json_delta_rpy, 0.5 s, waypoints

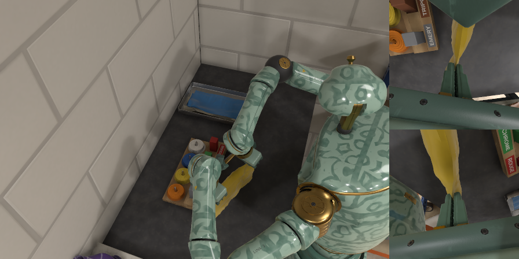R 359 77 960, -6 -34 -94, 99 -17 0, 2. L 398 272 961, -1 -11 -99, -98 17 -1, 2. Base. Camera 99 747 1987, 38 -52 -77, -85 -53 -5

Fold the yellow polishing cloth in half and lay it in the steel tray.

{"right": {"position": {"x": 0.0, "y": 0.1, "z": 0.0}, "rotation": {"roll": 0.0, "pitch": 0.0, "yaw": -0.1}, "grip": 0.00}, "left": {"position": {"x": 0.0, "y": 0.1, "z": 0.0}, "rotation": {"roll": 0.0, "pitch": 0.0, "yaw": -0.1}, "grip": 0.00}}
